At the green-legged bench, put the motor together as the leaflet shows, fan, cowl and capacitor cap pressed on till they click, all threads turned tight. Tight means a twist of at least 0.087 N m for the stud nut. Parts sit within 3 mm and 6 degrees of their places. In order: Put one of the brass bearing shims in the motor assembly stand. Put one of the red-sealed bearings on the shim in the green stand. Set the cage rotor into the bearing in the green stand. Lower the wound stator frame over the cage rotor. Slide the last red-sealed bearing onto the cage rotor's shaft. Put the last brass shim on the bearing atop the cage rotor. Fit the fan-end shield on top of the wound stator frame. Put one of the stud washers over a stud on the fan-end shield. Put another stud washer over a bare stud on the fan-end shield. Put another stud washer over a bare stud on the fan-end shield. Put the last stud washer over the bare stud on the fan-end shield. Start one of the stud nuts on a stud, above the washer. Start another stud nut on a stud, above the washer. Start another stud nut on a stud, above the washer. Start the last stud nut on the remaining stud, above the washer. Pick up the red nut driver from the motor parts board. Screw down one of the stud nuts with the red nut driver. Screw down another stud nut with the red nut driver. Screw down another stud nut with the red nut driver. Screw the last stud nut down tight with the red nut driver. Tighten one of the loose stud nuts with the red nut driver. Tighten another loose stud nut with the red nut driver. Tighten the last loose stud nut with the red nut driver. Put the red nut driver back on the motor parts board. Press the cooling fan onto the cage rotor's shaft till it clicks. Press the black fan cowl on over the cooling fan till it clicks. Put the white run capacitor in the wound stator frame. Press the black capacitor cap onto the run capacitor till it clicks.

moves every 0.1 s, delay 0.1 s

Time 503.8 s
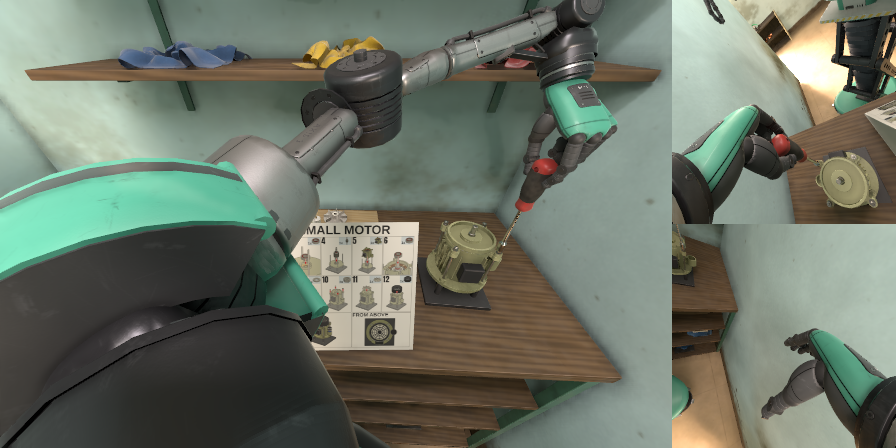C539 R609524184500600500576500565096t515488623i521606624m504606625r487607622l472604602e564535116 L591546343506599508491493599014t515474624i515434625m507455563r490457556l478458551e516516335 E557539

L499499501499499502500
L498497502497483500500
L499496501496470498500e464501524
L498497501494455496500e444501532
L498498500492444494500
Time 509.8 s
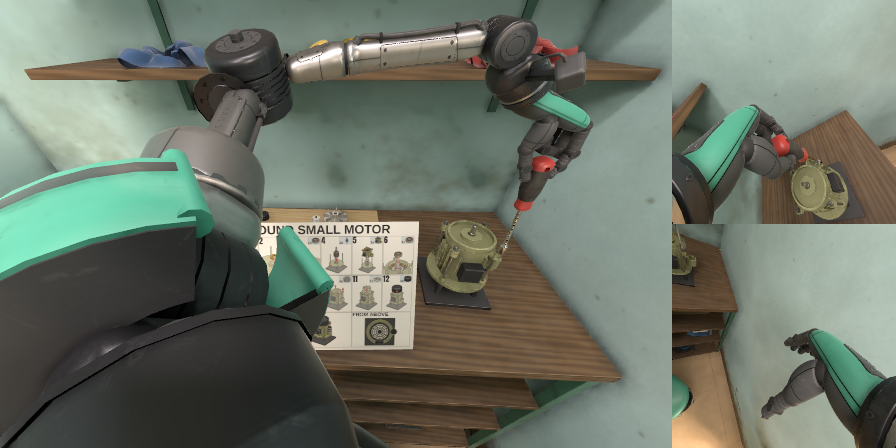C539 R609524184500600500576500565096t515488623i521606624m504606625r487607622l472604602e564535116 L591545344516599499402516489014t514474624i515434625m507455563r490457556l478458551e475511346 E557539

L499499500494451495500
L499499500493448495500
L500499500493443496500
L501499500493440496500
L501499500493438495500e555480478
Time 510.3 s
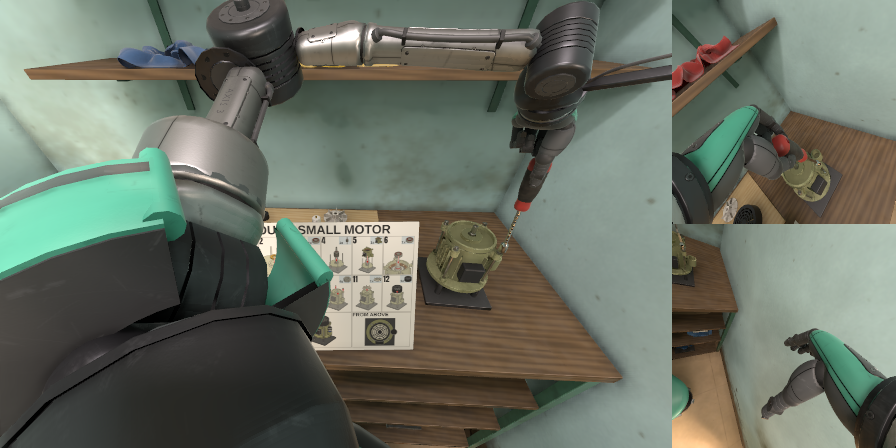C539 R609524184500600500576500565096t515488623i521606624m504606625r487607622l472604602e565535115 L591545343523597503448515416014t514474624i515434625m507455563r490457556l478458551e483503342 E557539

L500499500493440495500
L500499499494450497500
L499499499495463498500
L499499499498480499500
L499499500
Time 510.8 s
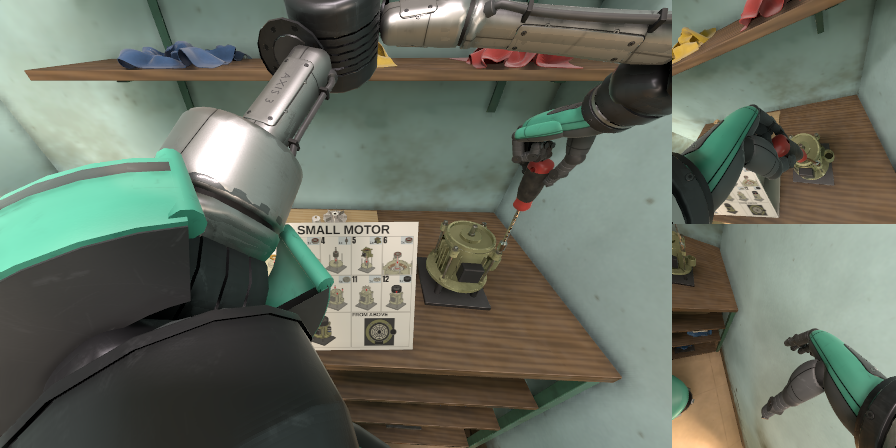C539 R609524184500600500576500565096t515488623i521606624m504606625r487607622l472604602e564535115 L591545343524596512531504405014t514474624i515434625m507455563r490457556l478458551e505498333 E557539

hold
hold
L500502500501512501500e489497504
L500505500503526502500
L499505501505541504500
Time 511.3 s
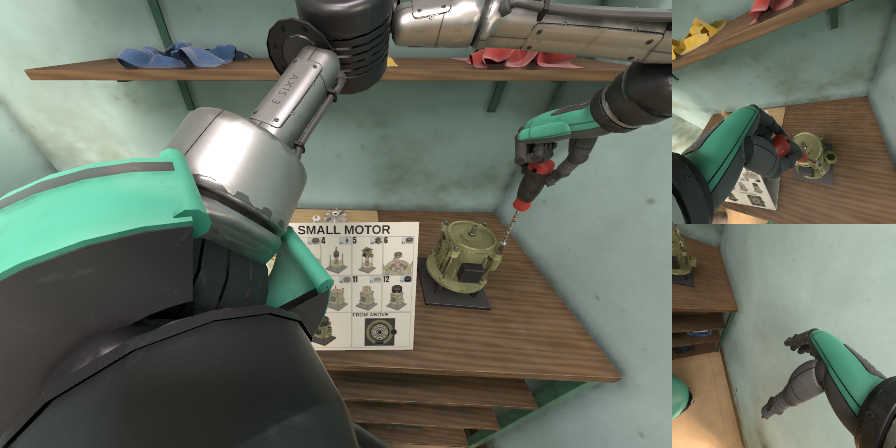C539 R609524184500600500576500565096t515488623i521606624m504606625r487607622l472604602e564535115 L591545343523596513537504407014t514474624i515434625m507455563r490457556l478458551e506498332 E557539

L498504501507550505500e455509521
L498504501508556505500e450514521
L500504501508557505500e451519519
L501503501507557505500e456523516
L502503501507556505500
